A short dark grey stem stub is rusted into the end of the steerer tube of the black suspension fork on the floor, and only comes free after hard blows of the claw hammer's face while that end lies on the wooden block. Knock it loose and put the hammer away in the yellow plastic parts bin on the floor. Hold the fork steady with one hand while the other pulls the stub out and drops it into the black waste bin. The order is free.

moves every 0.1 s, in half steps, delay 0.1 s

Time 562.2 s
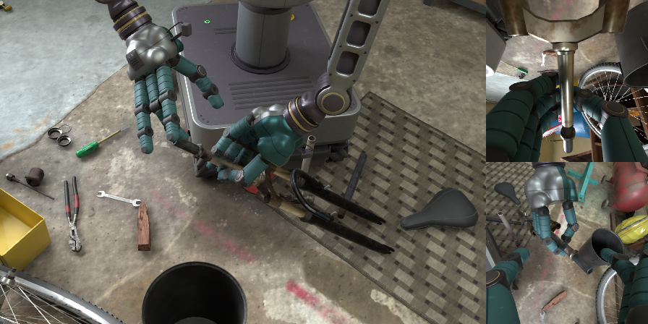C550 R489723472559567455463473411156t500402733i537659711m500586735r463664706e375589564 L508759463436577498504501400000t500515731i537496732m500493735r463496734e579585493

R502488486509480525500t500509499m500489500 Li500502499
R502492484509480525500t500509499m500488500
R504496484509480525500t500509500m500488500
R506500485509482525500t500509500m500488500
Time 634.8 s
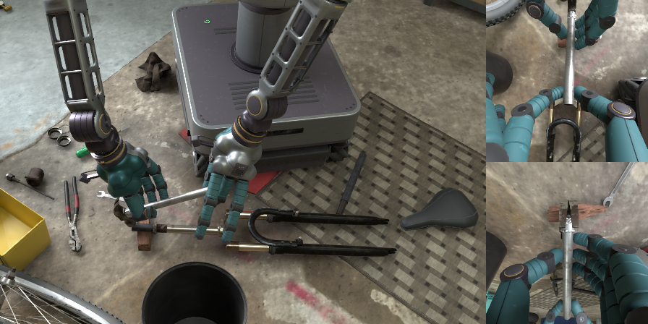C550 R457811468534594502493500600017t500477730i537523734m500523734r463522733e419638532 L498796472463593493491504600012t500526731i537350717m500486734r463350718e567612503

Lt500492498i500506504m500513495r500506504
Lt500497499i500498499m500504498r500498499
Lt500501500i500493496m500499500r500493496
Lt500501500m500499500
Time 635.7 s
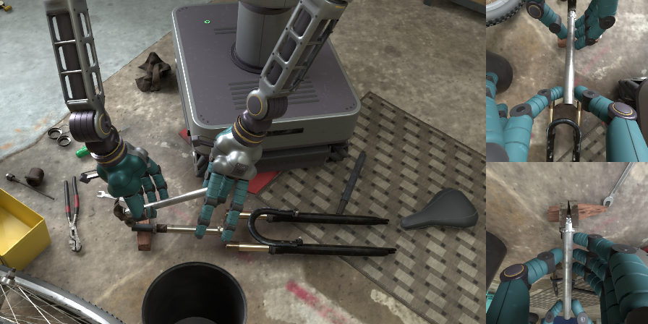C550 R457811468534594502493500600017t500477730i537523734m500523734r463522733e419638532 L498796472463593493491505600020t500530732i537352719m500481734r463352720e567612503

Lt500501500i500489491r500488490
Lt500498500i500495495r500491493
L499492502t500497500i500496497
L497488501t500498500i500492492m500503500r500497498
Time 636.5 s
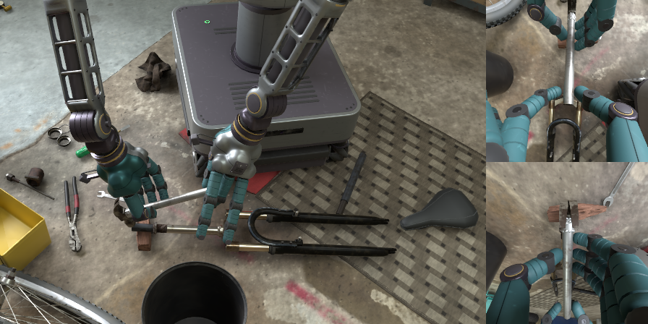C550 R457811468534594502493500600017t500477730i537523734m500523734r463522734e419638532 L498794472463593492491505600025t500529732i537335706m500476735r463337708e567611503

Lt500496500m500505500
Lt500501500m500505500
Lt500497499i500501501m500506498r500499499
Lt500490496i500505504m500516493r500503503
Lt500482493i500510509m500525488r500508507
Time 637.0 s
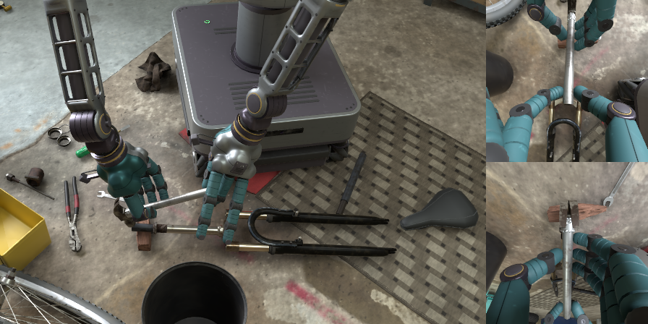C550 R457811468534594502493500600017t500477730i537523734m500523734r463522734e419638532 L498795472463593493491504600018t500528732i537336707m500482735r463338708e567611503

Lt500480492i500511509m500526487r500512510
Li500510508m500526488r500512509
Li500510508r500511508
Li500510507r500508506
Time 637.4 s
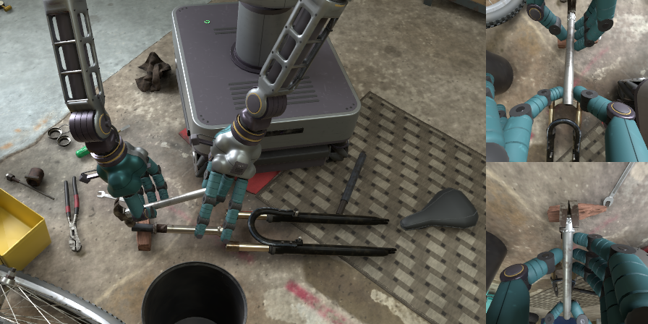C550 R457811468534594502493500600017t500477730i537523734m500523734r463522734e419638532 L498795472463593493491504600014t500525731i537348717m500483734r463351719e567611503

Li500511507r500510506
hold
Lt500491497i500499500m500514495r500501501
Lt500499500i500493496m500501500r500493496
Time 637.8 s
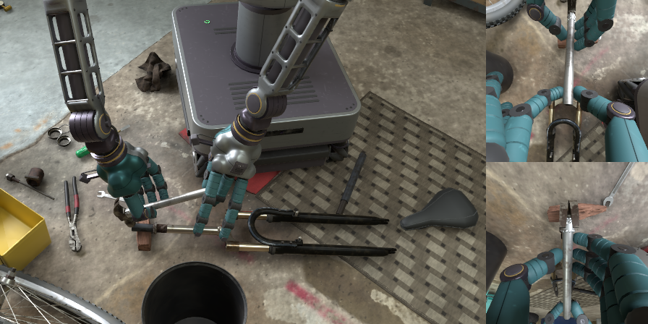C550 R457811468534594502493500600017t500477730i537523734m500523734r463522734e419638532 L498795472463593493491505600015t500525731i537360725m500483734r463362726e567611503

Lt500501500m500499500
Lt500502500m500499500
Lt500502499m500499499r500499499
Lt500502499m500498499
Lt500502499r500498498
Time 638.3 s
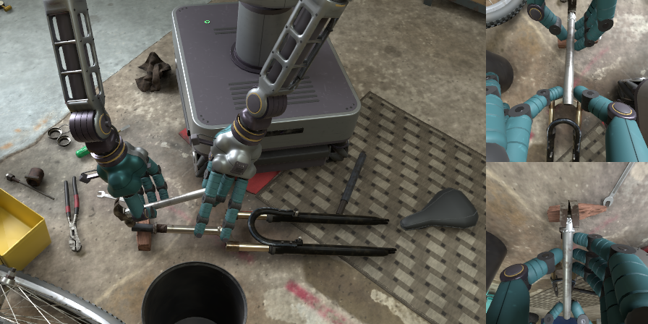C550 R457811468534594502493500600017t500477730i537523734m500523734r463522734e419638532 L498795472463593493491505600020t500528731i537353721m500480734r463355723e567611503

Lt500502500r500495496
L500494500t500501500
L497490501i500498499m500498500r500493495
L497488501t500498501i500483486m500503501r500476481
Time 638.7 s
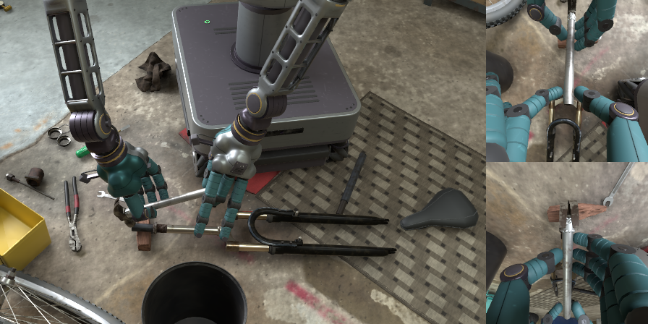C550 R457811468534594502493500600017t500477730i537523734m500523734r463522734e419638532 L498794472463593493491505600023t500530731i537353721m500479734r463360725e567611503

Lm500503501
Lt500497501
Lt500501500m500505500
Lt500497499i500499499m500506498r500495496
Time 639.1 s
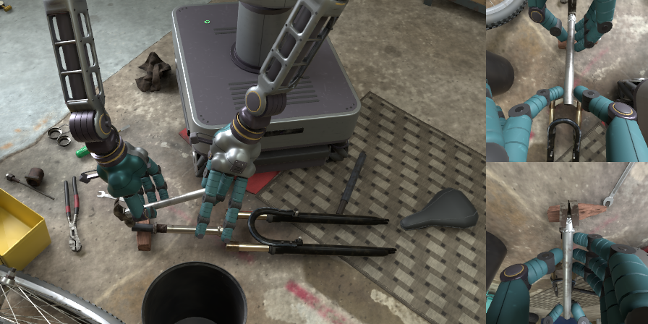C550 R457811468534594502493500600017t500477730i537523734m500523734r463522734e419638532 L497793472463593492491505600021t500529732i537337708m500480735r463341712e567610502

Lt500490496i500504504m500516493r500501500
Lt500482493i500509508m500524488r500506505
Lt500481493i500511509m500526488r500510508
Lt500481493i500513510m500526488r500510508
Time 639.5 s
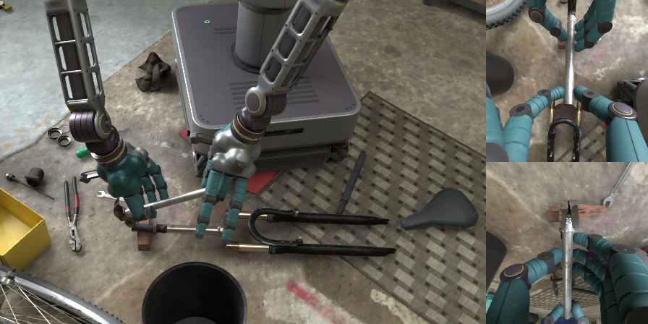C550 R457811468534594502493500600017t500477730i537523734m500523734r463522734e419638532 L497793472463593493491504600017t500528731i537340710m500483734r463341711e567610502

Li500511508r500510508
Rt500514495i500489496m500492497r500493497 Li500506504r500511507
Li500501501r500511507
Lr500506504
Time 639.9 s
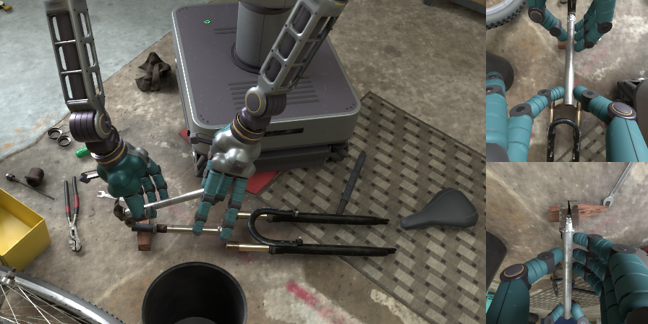C550 R457811468534594502493500600017t500477730i537523734m500523734r463522734e419638532 L497793472463593493491504600016t500527731i537359725m500483734r463353721e567610502

Lt500486495i500498498m500520491r500504502
Lt500495499i500499500m500507498r500499499
Lt500501500m500499500r500497498
Lt500501500i500498499m500499500
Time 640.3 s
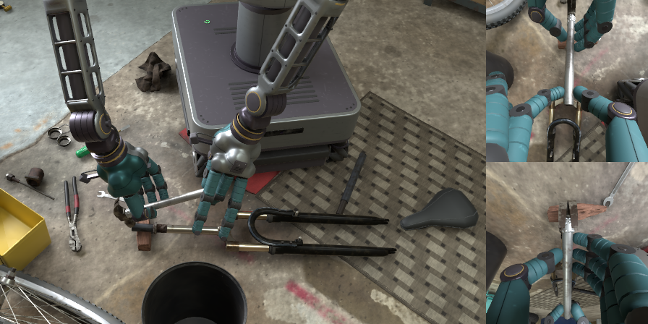C550 R457811468534594502493500600017t500477731i537523734m500522734r463522733e419638532 L497793472463593493491504600017t500528731i537363727m500483734r463361725e567610502

Lt500502499m500499499
Lm500499499
Lt500502500
Lm500499500
hold
L502498501
Lt500499501i500479484m500500501r500479484
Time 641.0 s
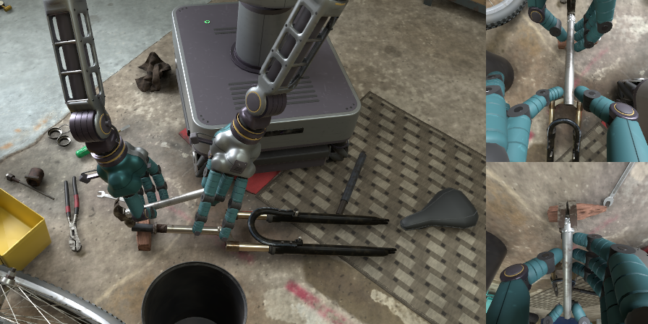C550 R457811468534594502493500600017t500477731i537523734m500522734r463522733e419638532 L497793472463593493491504600023t500531731i537361726m500480733r463356723e567610502

Lt500497501i500475480m500503501
Lt500496501
Lt500495500i500490491m500504500
Lt500496499i500498498m500505498r500499499
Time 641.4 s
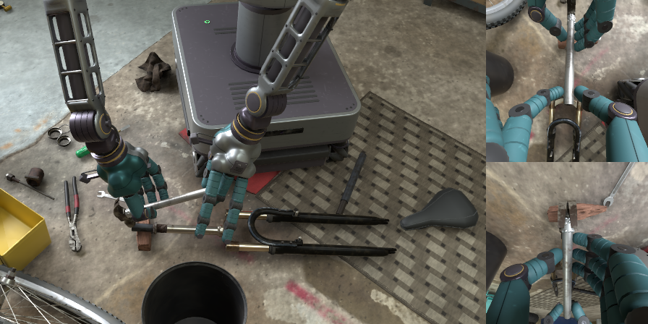C550 R457811468534594502493500600017t500477731i537523734m500522734r463522733e419638532 L498794472463593492491505600020t500530732i537339709m500481735r463337708e567610502

Lt500490496i500507506m500516493r500505504
Lt500483493i500510508m500526488r500510508
Lt500481492i500510508m500528487r500510508
Li500510508m500529487r500510508
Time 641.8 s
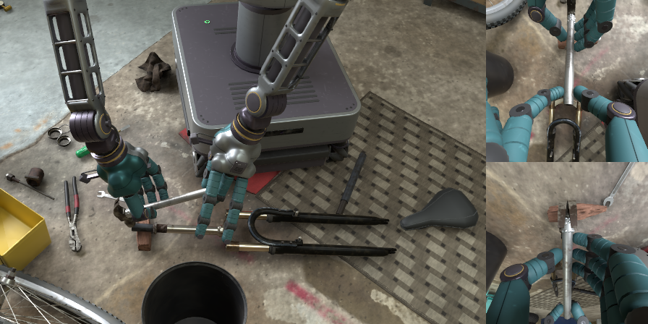C550 R457811468534594502493500600017t500477731i537523734m500522734r463521733e419638532 L497794472463593493491504600017t500527732i537342711m500482734r463341711e567610502

Li500510507r500510507
Li500511507r500511507
Li500511507r500511507
Li500511507r500511507
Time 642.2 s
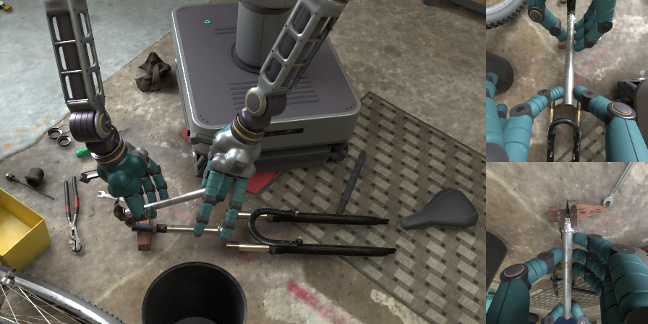C550 R457811468534594502493500600017t500477731i537523734m500522734r463521733e419638532 L497794472463593493491504600016t500527731i537354720m500483734r463354720e567610502

Li500511506r500511506
R500490500498500504500 Li500511506r500511506
R498486499500500506500 L502498501i500510505r500510505
R496476498499500513500 Li500508504r500509504
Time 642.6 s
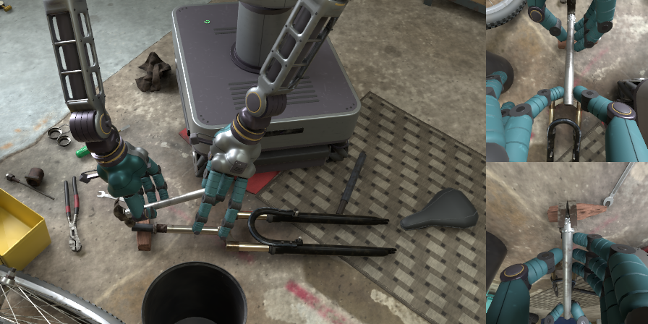C550 R457811468533594502493501600017t500477731i537523734m500522734r463521733e418638532 L498794472463593493491504600016t500527731i537367728m500483734r463367728e567610502

R496466498498500521500 L504500500
R498458499496498526500e496408410 L504500500
R500458500496498524500e521404390 L506502500
R499460502499500523500i500490496m500493498r500495499e541418396
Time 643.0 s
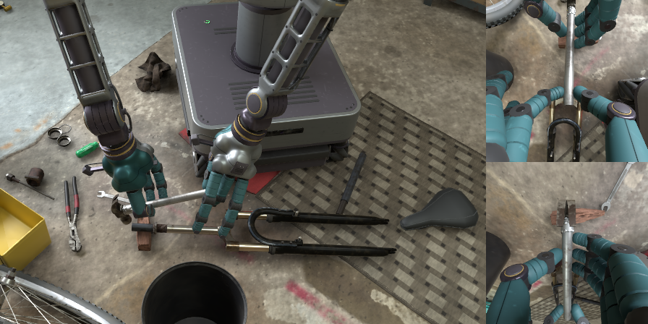C550 R456807468521598499494503600017t500477731i537522734m500522734r463521733e415625521 L498794472463593493491504600016t500527731i537375732m500483734r463375732e567611503

R501460503502500522500e546436415 L503500499
R502458501501500524500e544450436 L503500499
R504454500501500524500e535462452 L503500499
R506454500499500523500e529470462 L503500499
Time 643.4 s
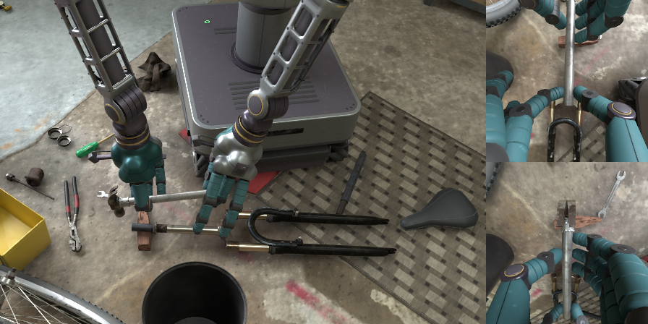C550 R456800468506600496493504600017t500477731i537522734m500522734r463521734e423610503 L499795471463593493491504600016t500527731i537375732m500483734r463376732e568612503

R507458499499500523500
R506472500501500520500t500508497i500495498m500496499r500496499
Rt500501500i500499500m500499500r500499500
Rt500499500i500501500m500501500r500501500
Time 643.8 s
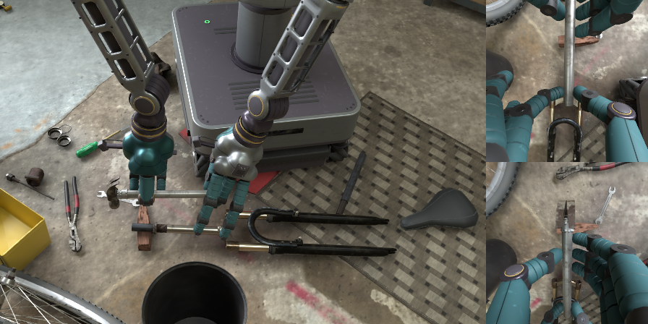C550 R456794468491599495493504600017t500476731i537522734m500522734r463522734e427605497 L499795471463593493491504600016t500527731i537375732m500483734r463376732e568612503

Rt500498500i500502501m500502500r500501500
Rt500492501i500507501m500507500r500506500
Rt500491500i500508500m500508500r500508500 Lt500484494i500502501m500524489r500501501
Rt500492500i500507500 Lt500487496m500519492
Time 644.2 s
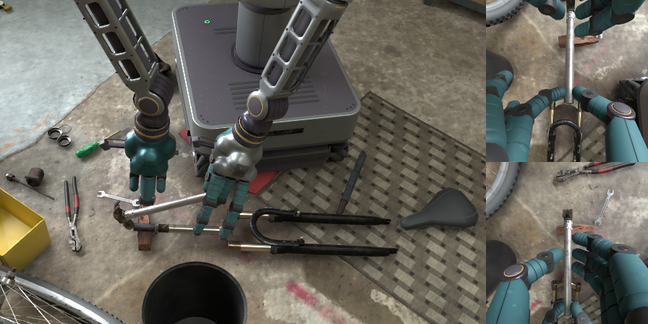C550 R456793468489599496493503600022t500475731i537524734m500524734r463523734e428605497 L499796471463593493491504600013t500526731i537375732m500485733r463376732e567612503

Rt500495500 Lt500485495m500522490
Lt500483494m500525489
Lt500482493m500527487
Rr500501500
Li500499500
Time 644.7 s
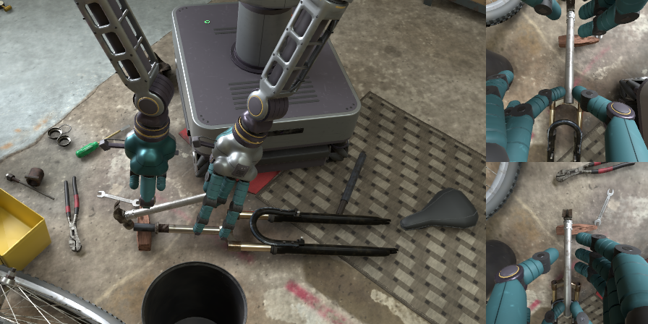C550 R456793468489599496493503600035t500467731i537530734m500530734r463531734e428605497 L499796471463593493491504600013t500525731i537376733m500485734r463376733e567612503

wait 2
R497510503504498491500
R491526505508498481500
R486532503509498478500
R490528498508498480500
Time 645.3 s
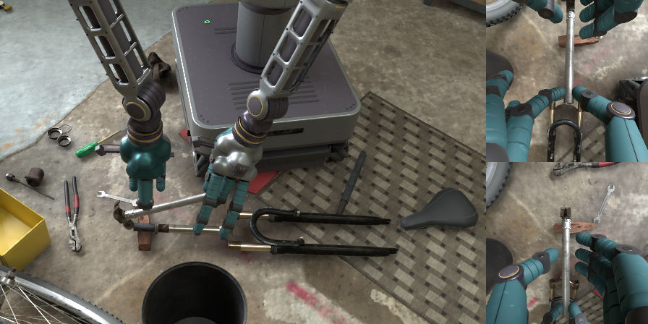C550 R455797468497600500492500600035t500467731i537531734m500530734r463531734e428606497 L499796471463593493491505600013t500525731i537375733m500485734r463377733e567612503

R491526496506498481500 Lt500484494i500501500m500525489
R492530499506500479500 Lt500482493m500527487
R491534501505500476500
R494536500504500476500
